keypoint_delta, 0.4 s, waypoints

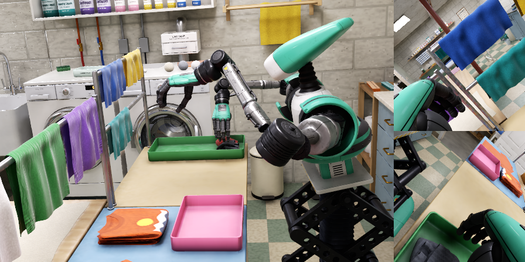R 84 591 1859, 1 100 -1, -10 -1 -99, 66, tips 15 6 124, 21 88 125, 4 87 125, -13 88 121, -27 86 110. L -105 334 1400, -41 91 10, 88 42 -23, 33, tips 15 -23 125, 21 -71 126, 4 -71 125, -13 -72 122, -27 -73 109. Base. Camera 675, -2 29 96, 100 8 0

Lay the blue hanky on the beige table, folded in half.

R501502504518458570510514590t500500500i500501500m500501500r500499500l499504498 L500500500504502499496498501t500500500i500500500m500500500r500500500l500500500 B500500500
